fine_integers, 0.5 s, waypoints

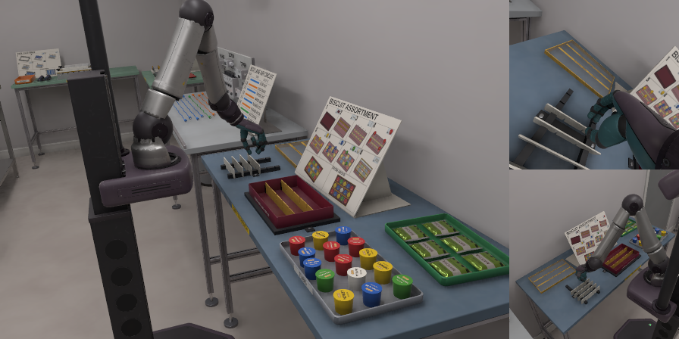R 427 244 928, 0 0 -100, 100 -1 0, 16, tips 15 31 124, 24 63 126, 7 63 125, -10 40 66, -21 39 59. Base. Camera -22 -1389 1460, 25 91 -34, 95 -29 -7
42709,24386,92817,22286,22102,26,1623,1502,3146,12427,2352,6273,12558,651,6266,12536,-978,4002,6587,-2146,3941,5947,0,0,0

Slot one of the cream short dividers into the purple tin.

42894,26212,91878,22271,22173,25,1623,1500,3157,12427,2351,6280,12557,659,6335,12549,-981,3993,6583,-2142,3949,5926,3,-32,0
